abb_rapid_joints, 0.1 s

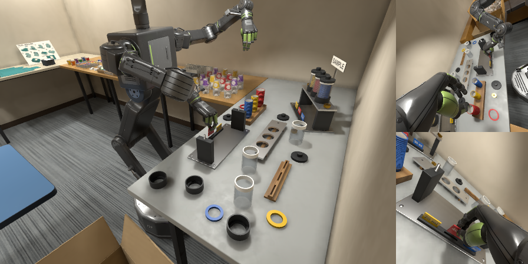R joints 80 12 -119 124 30 -102 130, 363 -38 73, 13 -7 -99, 98 -16 14, 0, tips 15 42 123, 23 53 125, 6 53 125, -10 42 56, -22 42 51. L joints 72 79 -42 98 115 -91 -37, 400 372 366, 0 0 -100, -47 88 0, 17, tips 15 -31 124, 24 -63 125, 6 -63 125, -10 -40 66, -22 -39 60. Torso joints 465. Base. Camera 700 -810 573, -40 75 -53, 90 44 -6
T_ROB_R: MoveAbsJ [80.1,12.4,-119.4,124.0,30.0,-102.1,129.9], vmax, fine, tool0;
T_ROB_R: g_MoveTo 0.0;
T_ROB_R: Set_thumb [15.0,42.3,122.9];
T_ROB_R: Set_index [23.1,52.9,125.1];
T_ROB_R: Set_middle [6.4,53.0,124.7];
T_ROB_R: Set_ring [-9.9,42.5,55.7];
T_ROB_R: Set_little [-22.1,41.8,50.7];
T_ROB_L: MoveAbsJ [71.8,79.0,-41.9,98.0,115.5,-91.5,-37.1], vmax, fine, tool0;
T_ROB_L: g_MoveTo 16.7;
T_ROB_L: Set_thumb [15.0,-31.1,124.5];
T_ROB_L: Set_index [23.6,-62.8,125.2];
T_ROB_L: Set_middle [6.0,-62.8,124.8];
T_ROB_L: Set_ring [-10.0,-40.3,66.0];
T_ROB_L: Set_little [-21.6,-39.4,59.7];
Set_torso [464.8];
Set_base [0.0,0.0,0.0];

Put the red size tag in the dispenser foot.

T_ROB_R: MoveAbsJ [79.2,8.2,-119.5,119.6,33.5,-105.2,126.8], vmax, fine, tool0;
T_ROB_R: Set_thumb [25.7,93.4,80.8];
T_ROB_R: Set_index [16.6,23.7,107.0];
T_ROB_R: Set_middle [3.5,25.4,104.4];
T_ROB_R: Set_ring [-10.0,42.3,56.0];
T_ROB_R: Set_little [-21.5,41.4,51.0];
T_ROB_L: g_MoveTo 16.9;
T_ROB_L: Set_thumb [14.9,-31.2,124.4];
T_ROB_L: Set_middle [6.0,-63.5,124.9];
T_ROB_L: Set_ring [-10.0,-40.3,65.5];
T_ROB_L: Set_little [-21.0,-39.5,58.9];
Set_base [0.0,0.1,0.0];
